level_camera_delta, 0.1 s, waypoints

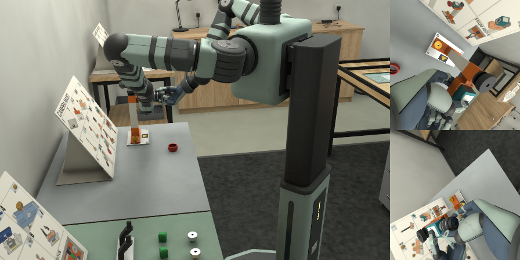R -167 528 1485, -99 -4 -12, -7 96 27, 21, tips 13 15 104, 12 62 105, 6 36 60, -8 34 53. L -217 529 1475, -4 -1 100, 3 -100 0, 33, tips 12 -14 104, 20 -59 106, 5 -59 105, -8 -37 47. Base. Camera 710, -1 42 91, 100 3 0

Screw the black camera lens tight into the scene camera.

R499500500546503505501t500501500i500500500m499500502r500500502 L500500500500500500486t503465488i498519494m500517493r500500500 B500500500
